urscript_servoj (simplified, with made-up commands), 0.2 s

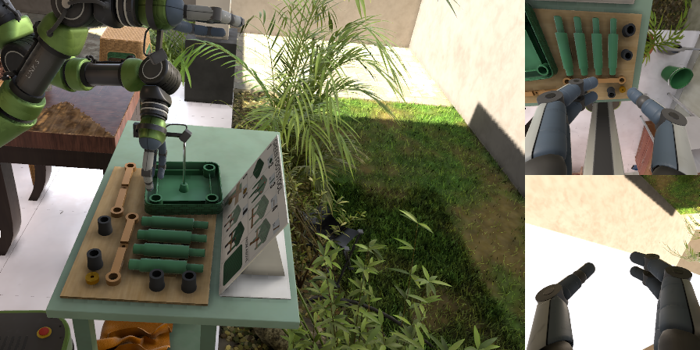R joints -3 19 126 -27 -52 -101, 701 -192 685, 93 31 -21, -37 84 -40, 49, tips 0 -34 146, 12 33 147, -12 33 147. L joints -23 25 77 44 -88 108, 560 -85 281, -1 -10 -99, -16 -98 10, 41, tips 0 30 145, 12 -29 147, -12 -29 147. Torso joints 845. Base. Camera 649 -1042 950, 14 82 -56, 99 -10 10
right: servoj([-0.0532, 0.3287, 2.2062, -0.4654, -0.9100, -1.7697])
right: rq_move(155)
right: set_thumb([0.000, -0.034, 0.146])
right: set_index([0.012, 0.033, 0.147])
right: set_middle([-0.012, 0.033, 0.147])
left: servoj([-0.4100, 0.4344, 1.3456, 0.7696, -1.5391, 1.8885])
left: rq_move(172)
left: set_thumb([0.000, 0.030, 0.145])
left: set_index([0.012, -0.029, 0.147])
left: set_middle([-0.012, -0.029, 0.147])
set_torso([0.845])
set_base([0.000, 0.000, 0.0000])

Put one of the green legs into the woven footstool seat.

right: servoj([-0.0517, 0.3270, 2.2107, -0.4634, -0.9110, -1.7707])
right: rq_move(154)
left: servoj([-0.4113, 0.4323, 1.3503, 0.7688, -1.5395, 1.8906])
left: rq_move(170)
set_base([0.027, 0.045, 0.0304])
